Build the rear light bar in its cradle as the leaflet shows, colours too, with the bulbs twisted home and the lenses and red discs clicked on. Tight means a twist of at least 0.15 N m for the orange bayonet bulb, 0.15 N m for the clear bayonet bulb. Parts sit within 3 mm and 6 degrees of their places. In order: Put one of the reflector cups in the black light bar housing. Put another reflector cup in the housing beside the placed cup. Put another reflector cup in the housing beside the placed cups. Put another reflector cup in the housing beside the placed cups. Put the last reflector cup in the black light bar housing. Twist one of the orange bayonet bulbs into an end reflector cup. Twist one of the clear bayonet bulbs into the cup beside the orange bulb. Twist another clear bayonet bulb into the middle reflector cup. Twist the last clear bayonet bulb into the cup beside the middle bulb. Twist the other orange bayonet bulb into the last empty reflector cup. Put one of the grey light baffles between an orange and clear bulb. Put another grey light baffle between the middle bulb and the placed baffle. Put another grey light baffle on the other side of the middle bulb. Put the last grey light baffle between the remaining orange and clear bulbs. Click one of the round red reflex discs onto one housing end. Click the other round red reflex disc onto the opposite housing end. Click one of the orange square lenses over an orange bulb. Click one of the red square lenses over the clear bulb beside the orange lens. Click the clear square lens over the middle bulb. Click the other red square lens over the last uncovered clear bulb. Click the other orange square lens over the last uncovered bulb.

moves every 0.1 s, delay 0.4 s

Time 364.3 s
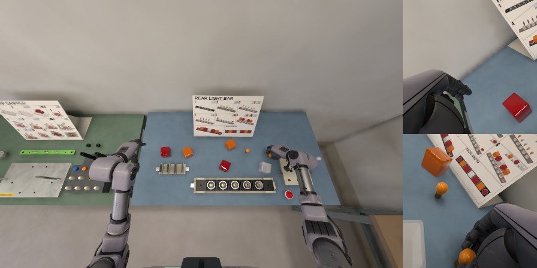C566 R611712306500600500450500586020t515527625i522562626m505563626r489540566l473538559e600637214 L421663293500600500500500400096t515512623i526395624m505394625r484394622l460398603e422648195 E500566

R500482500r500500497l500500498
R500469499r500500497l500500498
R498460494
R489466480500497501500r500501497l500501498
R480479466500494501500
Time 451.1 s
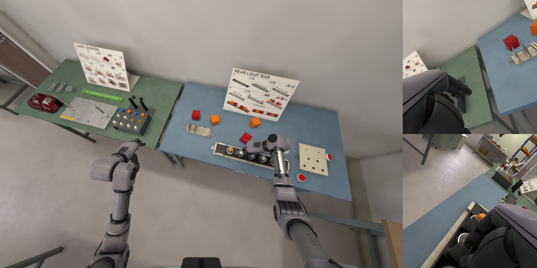C566 R569710310497600499401497516001t515540625i521557625m505555626r488543555l472540551e577646233 L418667295500600500501500400096t515512623i526395624m505394625r484394622l460398603e419652197 E500566

Rt499489501m500516501r500500504l500499504
Rt499488501m500514502r500500503l500499503
Rt499486501i500504501m500512502
R499502498t499485502m500512503l500500501
R499496498t498484502i500504501
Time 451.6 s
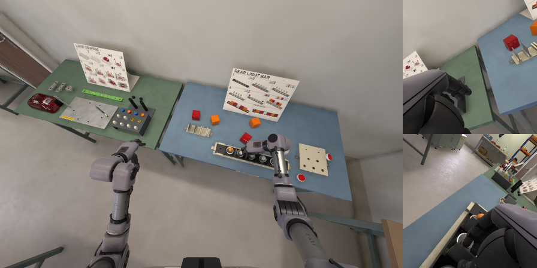C566 R569709310496600500401496517018t516532623i522567625m505563623r489540563l473539556e577646233 L418667295500600500501500400096t515512623i526395624m505394625r484394622l460398603e419652197 E500566

R499488498t498483502i500505501m500511504
R496477500500501500500t499484502
R491470503500503499500i500498500m500499501
R476477509500508499500t501505500m500492499
R461490513500513499500t501510500i500497500m500491499
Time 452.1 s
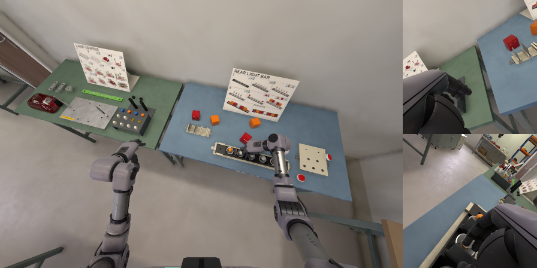C566 R569708310496600500401496517027t516528623i523570625m505570623r489540566l473538559e578646233 L418667295500600500501500400096t515512623i526395624m505394625r484394622l460398603e419652197 E500566

R453498515500515499500
R453499516500515499500t500505500
R456500516500514498500m500499500
R462503514500512498500
R473508509500508499500
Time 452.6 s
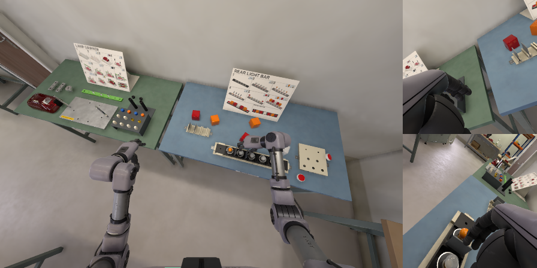C566 R559698313498600500404498527038t515519625i523570626m505572626r489540566l473538559e572649230 L418667295500600500501500400096t515512623i526395624m505394625r484394622l460398603e419652197 E500566

R487511504500504500500
R496509501
hold
hold
hold
